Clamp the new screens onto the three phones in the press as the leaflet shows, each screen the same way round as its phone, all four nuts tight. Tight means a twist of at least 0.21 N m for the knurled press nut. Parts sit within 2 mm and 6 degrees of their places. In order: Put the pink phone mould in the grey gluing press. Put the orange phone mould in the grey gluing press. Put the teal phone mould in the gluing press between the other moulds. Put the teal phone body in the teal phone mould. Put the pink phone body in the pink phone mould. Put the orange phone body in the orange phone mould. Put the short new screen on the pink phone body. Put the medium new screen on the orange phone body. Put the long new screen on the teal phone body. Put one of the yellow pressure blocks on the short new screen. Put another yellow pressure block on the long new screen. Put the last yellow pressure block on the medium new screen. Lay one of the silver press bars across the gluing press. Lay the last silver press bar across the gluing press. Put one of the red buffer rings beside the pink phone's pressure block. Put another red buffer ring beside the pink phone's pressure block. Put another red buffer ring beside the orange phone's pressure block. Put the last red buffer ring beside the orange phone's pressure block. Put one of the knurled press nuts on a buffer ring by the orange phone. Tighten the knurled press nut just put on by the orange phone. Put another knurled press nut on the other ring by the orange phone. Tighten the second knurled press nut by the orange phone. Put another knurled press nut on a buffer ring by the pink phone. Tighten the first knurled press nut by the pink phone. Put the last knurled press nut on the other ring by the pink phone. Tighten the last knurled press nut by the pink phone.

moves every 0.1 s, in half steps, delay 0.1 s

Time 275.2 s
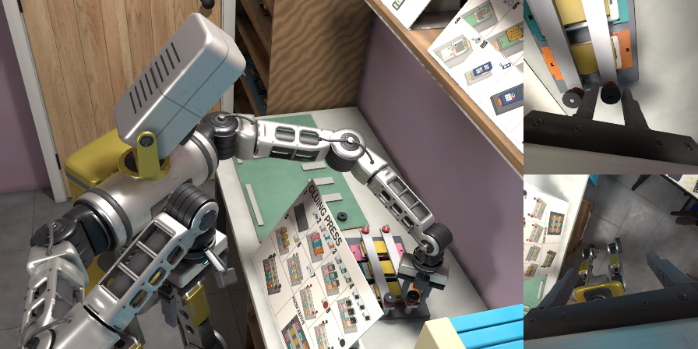C541 R483702394500600500441500420110e438680348 L611788462500600500595500469036e561708508

L500500500500590500500
L500500500500608500500
L500500500500610500500
L500500500500612500500
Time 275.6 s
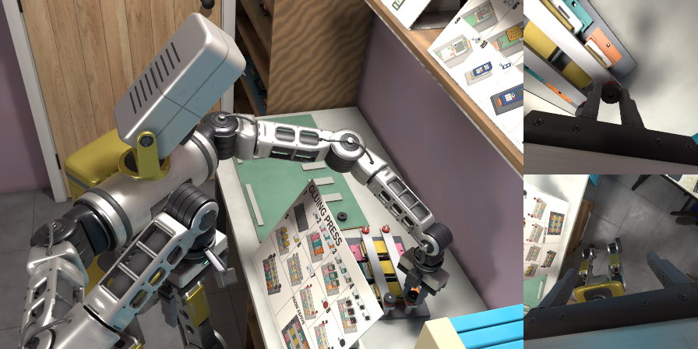C541 R483702394500600500441501420110e438680348 L611787462500600500557500418028e561708508

L500500500500614500500
L500500500500614500500e501496498
L500500500500612500500
L500500500500612500500
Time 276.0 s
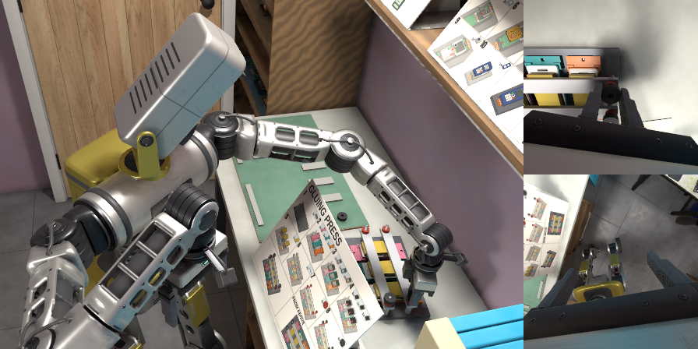C541 R483702394500600500441501420110e438680348 L611787462500600500477500403027e561709508

L500500500500612500500
L500500500500612500500
L500500500500614500500
L500500500500614500500
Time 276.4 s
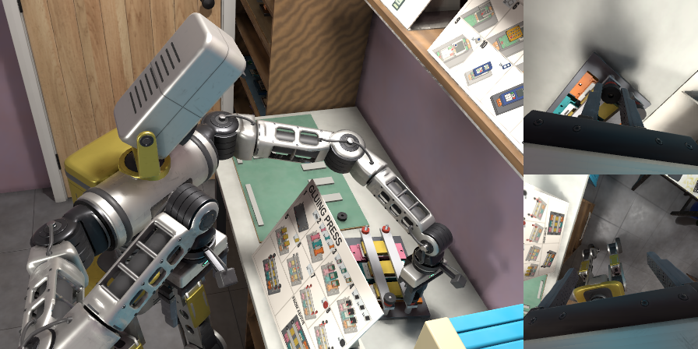C541 R483702394500600500441501420110e438680348 L611788462500600500413500451027e561709508

L500500500500612500500
L500500500500612500500
L500500500500614500500
L500500500500614500500
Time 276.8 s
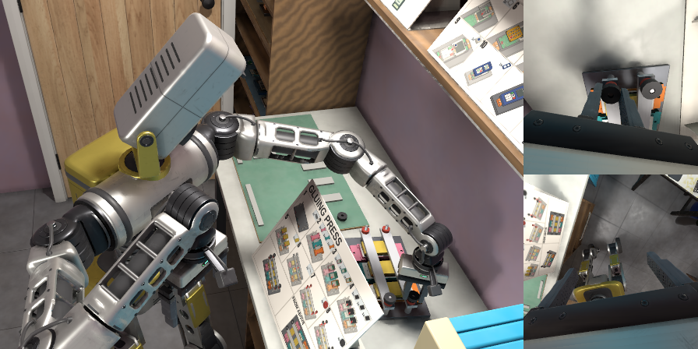C541 R483702394500600500441501420110e438680348 L611788462500600500405500532027e560710509

L500500500500612500500
L500500500500612500500
L500500500500612500500e501496498
L500500500500612500500
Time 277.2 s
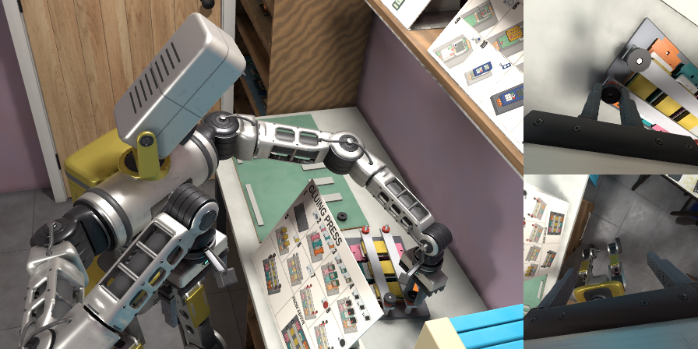C541 R483702394500600500441501420110e438680348 L611788462500600500461500592027e560711509

L500500500500614500500
L500500500500614500500
L500500500500598500509
L500500500500520500500
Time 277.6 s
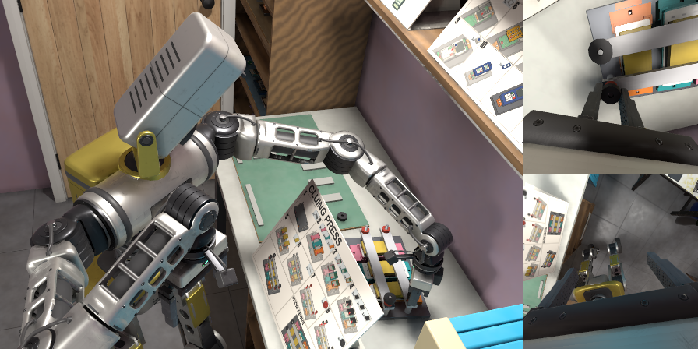C541 R483703394500600500441500420110e438680348 L611788462500600500541500591028e560710509

L500500500502436501500
L500500500502394501500
L500500500500388500500
L500500500500388500500
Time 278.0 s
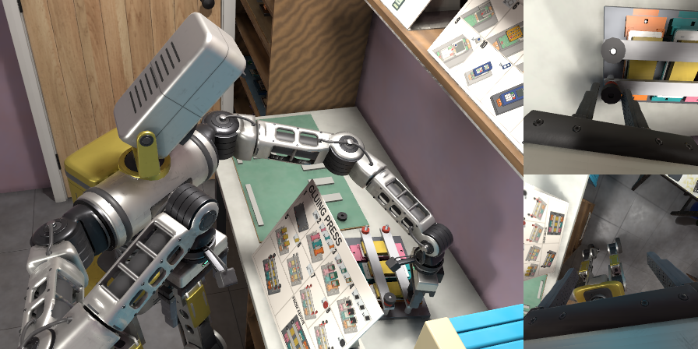C541 R483703394500600500441501420110e438680348 L611788462500600500498500600036e560711509

L500500500500386500500e500494500
L500500500500386500500
L500498500500388500500
L499500502500388500500
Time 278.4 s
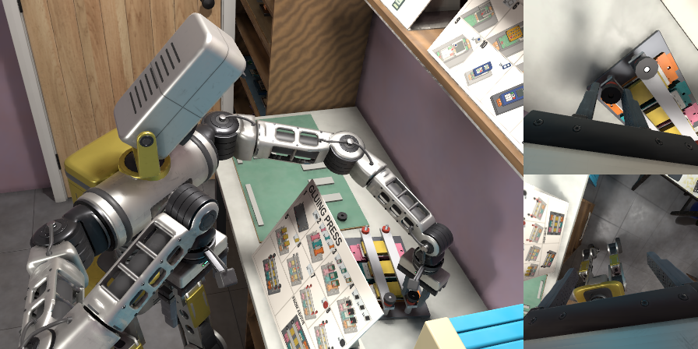C541 R483703394500600500441501420110e438680348 L611788462500600500424500565036e560710508

L500500500500388500500
L500500500501388498500
L500500500501388498500
L500500500500386500500e501492498
